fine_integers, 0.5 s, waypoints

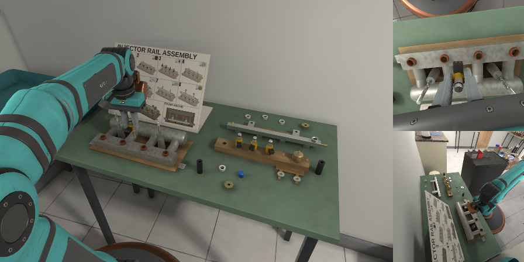R 323 282 128, 0 -1 -100, -60 80 -1, 21. Camera 50 -420 671, 48 62 -62, 78 -63 -3
32260,28152,12833,-9900,29810,-180,2053

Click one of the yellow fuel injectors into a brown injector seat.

25494,38546,12633,-10936,29471,-66,12
